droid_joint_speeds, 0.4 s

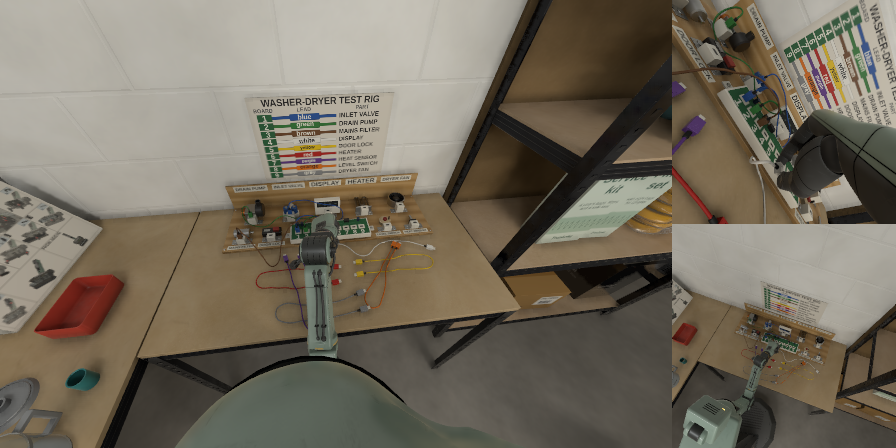R joints 12 10 127 -12 -80 -21, 615 -164 902, 22 -45 -87, 97 -2 26, 1, tips 10 40 148, 23 67 150, 8 54 76, -13 51 68. Torso joints 535. Base. Head -17 46. Camera 107 -24 1516, 67 -20 -72, -29 -96 0

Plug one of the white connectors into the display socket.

[0.14, -0.15, -0.12, 0.30, 0.10, -1.07, 1.00, 0.000, 0.000, 0.000, 0.000, 0.000, 0.000, 0.000, 0.000, 0.000, 0.000, 0.000, 0.000, 0.000, 0.000, 0.000, 0.000, 0.00, 0.00]
